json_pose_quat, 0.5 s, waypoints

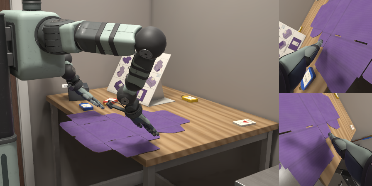R 348 -228 796, -15 -2 -99, 97 20 -15, 24, tips 46 87 63, 22 121 82, 4 126 89, -15 122 82. L 347 221 792, -14 2 -99, -96 24 14, 25, tips 47 -87 63, 22 -121 81, 4 -129 86, -15 -122 82. Base. Camera -357 -1296 1307, 54 81 -25, 83 -55 1
{"right": {"position": [0.348, -0.228, 0.796], "rotation": [0.054, -0.628, -0.774, 0.055], "gripper": 0.024, "thumb": [0.046, 0.087, 0.063], "index": [0.022, 0.121, 0.082], "middle": [0.004, 0.126, 0.089], "ring": [-0.015, 0.122, 0.082]}, "left": {"position": [0.347, 0.221, 0.792], "rotation": [0.048, 0.615, -0.786, -0.050], "gripper": 0.025, "thumb": [0.047, -0.087, 0.063], "index": [0.022, -0.121, 0.081], "middle": [0.004, -0.129, 0.086], "ring": [-0.015, -0.122, 0.082]}, "base": [0.000, 0.000, 0.000]}

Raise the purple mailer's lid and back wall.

{"right": {"position": [0.390, -0.241, 0.793], "rotation": [0.032, -0.515, -0.856, -0.029], "middle": [0.004, 0.129, 0.085], "ring": [-0.015, 0.124, 0.081]}, "left": {"position": [0.302, 0.115, 0.787], "rotation": [0.031, 0.492, -0.870, 0.014], "index": [0.022, -0.121, 0.082], "middle": [0.003, -0.128, 0.086]}}
